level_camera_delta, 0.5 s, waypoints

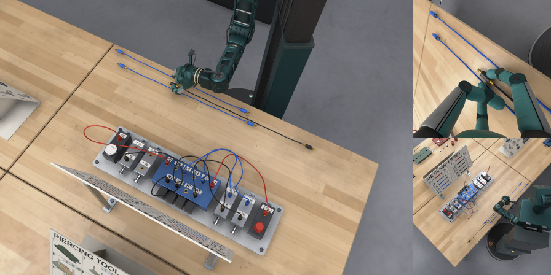R -103 1206 846, -54 79 29, 69 62 -37, 30, tips 0 30 107, 17 10 152, -17 10 153. Base. Camera 1233, 2 90 44, 100 -2 0

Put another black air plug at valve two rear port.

R502505508500500500501t500500500i500500500m500500501 B500500500
